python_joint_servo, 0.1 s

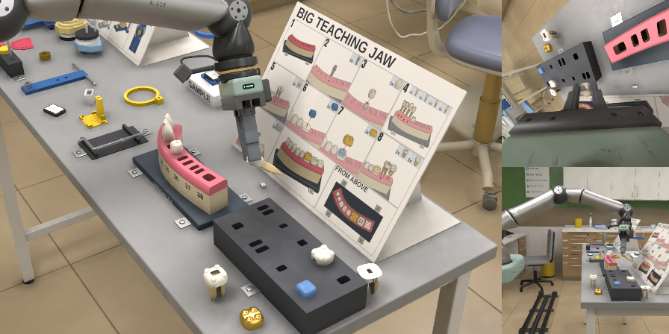R joints -21 56 -33 59 -1 76 16, 683 -47 134, -12 -47 -87, 26 83 -49, 21. Torso joints 535. Camera 112 -910 809, 46 69 -56, 83 -55 0
arm.servo_j([-0.358, 0.979, -0.578, 1.038, -0.026, 1.333, 0.286])
arm.gripper.move(0.021)
torso.move(0.535)

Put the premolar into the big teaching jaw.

arm.servo_j([-0.377, 0.977, -0.550, 1.020, -0.069, 1.397, 0.168])
arm.gripper.move(0.010)
